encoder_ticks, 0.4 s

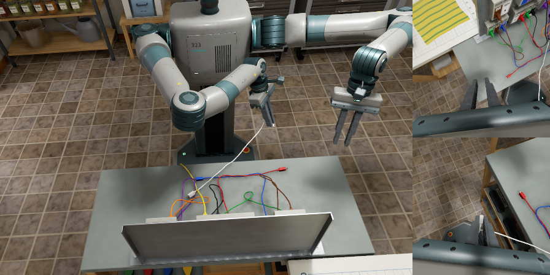R joints 92 -16 -97 125 66 -82 87, 284 224 65, 19 29 -94, 84 -54 0, 11. L joints 126 73 -110 122 98 -81 28, 527 390 226, 29 -11 -95, -34 -94 0, 22. Torso joints 687. Base. Camera 1130 -25 1002, -64 -1 -77, 4 100 -5
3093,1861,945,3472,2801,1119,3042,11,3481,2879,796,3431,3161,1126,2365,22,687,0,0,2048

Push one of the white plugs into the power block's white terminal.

3108,1853,969,3475,2729,1156,2984,0,3481,2878,796,3431,3161,1126,2365,22,687,0,0,2048
